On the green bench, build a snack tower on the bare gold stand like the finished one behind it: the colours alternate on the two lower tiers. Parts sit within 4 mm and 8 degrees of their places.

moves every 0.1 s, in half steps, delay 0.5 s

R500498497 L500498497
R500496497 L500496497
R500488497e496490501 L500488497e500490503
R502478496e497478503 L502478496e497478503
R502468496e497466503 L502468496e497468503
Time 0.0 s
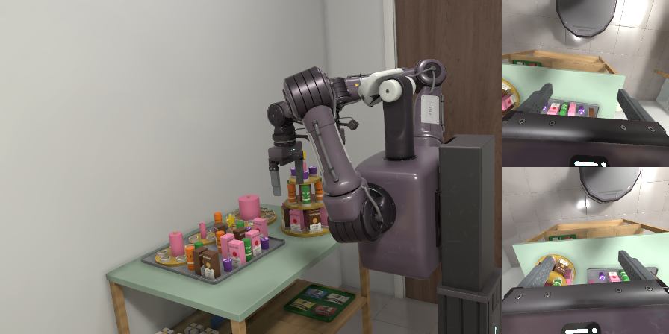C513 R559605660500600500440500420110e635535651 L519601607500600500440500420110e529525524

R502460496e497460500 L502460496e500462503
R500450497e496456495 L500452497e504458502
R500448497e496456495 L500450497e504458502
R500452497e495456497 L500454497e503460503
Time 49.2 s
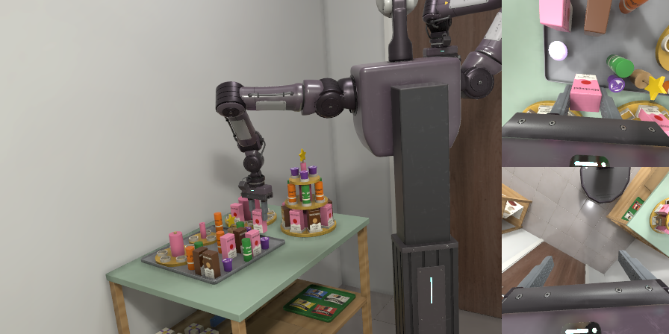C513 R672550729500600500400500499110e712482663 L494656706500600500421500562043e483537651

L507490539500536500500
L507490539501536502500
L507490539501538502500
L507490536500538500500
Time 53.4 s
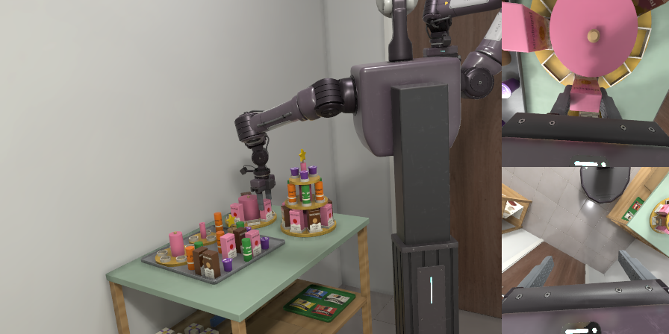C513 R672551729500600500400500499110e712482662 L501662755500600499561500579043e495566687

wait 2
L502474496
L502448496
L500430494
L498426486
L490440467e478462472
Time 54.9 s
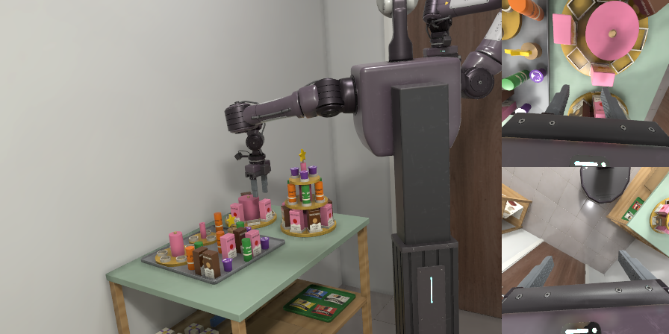C513 R673551729500600500400500499110e712482662 L495645741500600500561500579049e485553669

L463504400500502500500
L463504400e513452439
L462504398
L463504400502502499500
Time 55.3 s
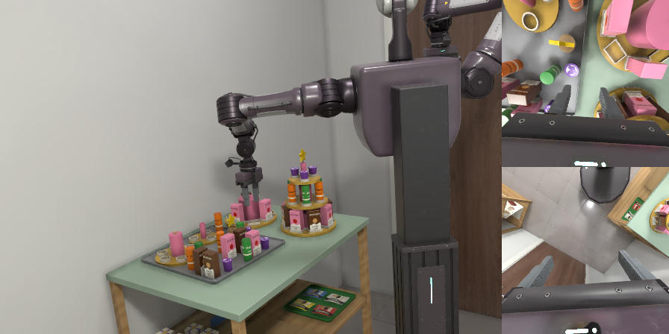C513 R672550729500600500400500499110e712482662 L487646721500600500562500578048e483544655

L465506398
L463504400
L463504400498502501500e519472467
L462504398e518478469
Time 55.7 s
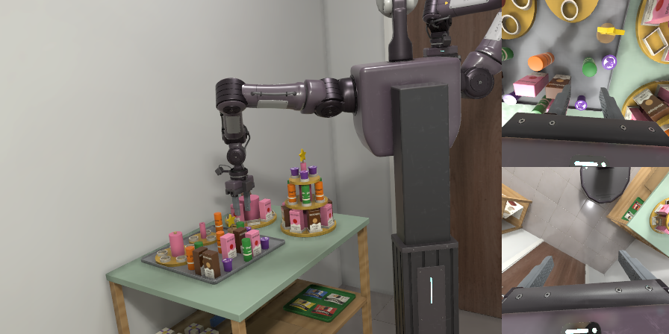C513 R673551729500600500400500499110e712482663 L478647697500600500563500578048e485530637

L462504398
L462504398
L464504401501502502500
L468504411
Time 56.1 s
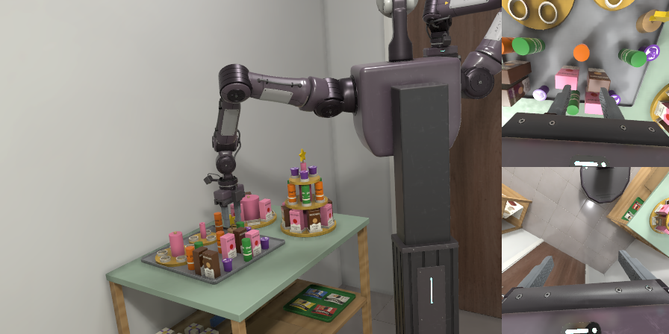C513 R673550729500600500400500499110e712482663 L469649675501600500564500577048e490521629

L474502424500502500500
L482502446e502504493
L488500465e502506490
L496500483e500506494
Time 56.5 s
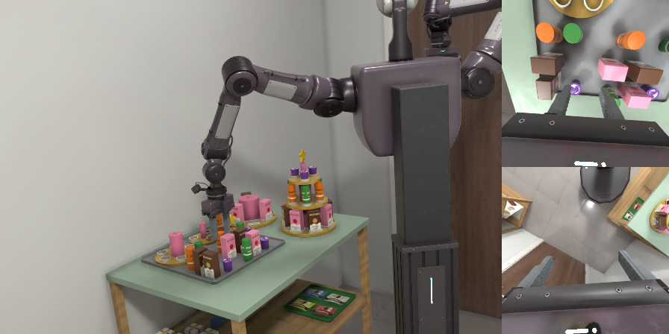C513 R672550729500600500400500499110e712482663 L461650655500600499564500576048e492518625

hold
hold
hold
hold
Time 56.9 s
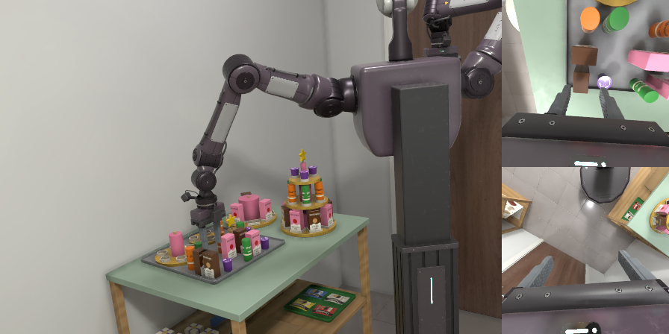C513 R672550729500600500400500499110e712482663 L455651639500600500566500575048e493517623

L498510504
L495524510
L497542508
L498554504
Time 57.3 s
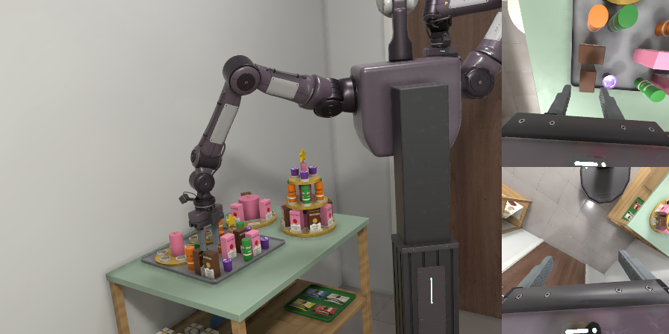C513 R673551729500600500400500499110e712482663 L454651637500600500566500575048e494517622

L501546502
L502530499500498500478
L503514497
L503504497
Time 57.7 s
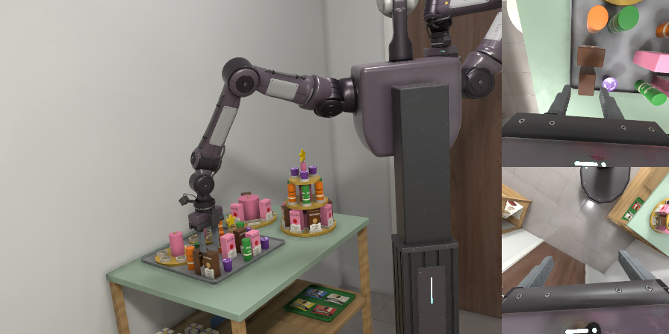C513 R673550729500600500400500499110e712482663 L453655639500600500566500575048e491522625

hold
hold
hold
hold
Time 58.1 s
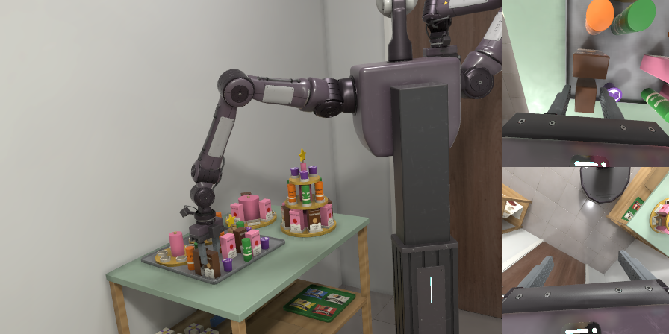C513 R672550729500600500400500499110e712482663 L453664639501600500565500576048e488527628

L502498499501500502495
hold
hold
L502474499
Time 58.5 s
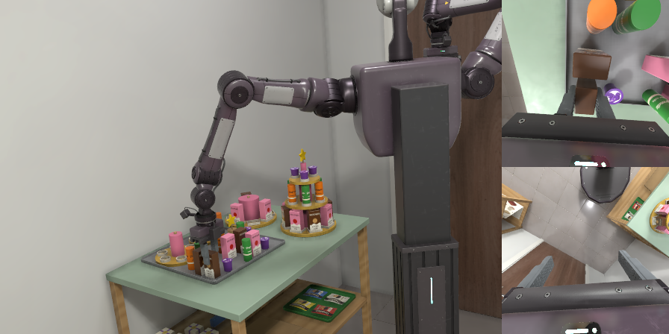C513 R673551729500600500400500499110e712482663 L453665639501600500565500576029e488528628

L502450499
L502434496
L503428497e526454478
L503440497e521464482
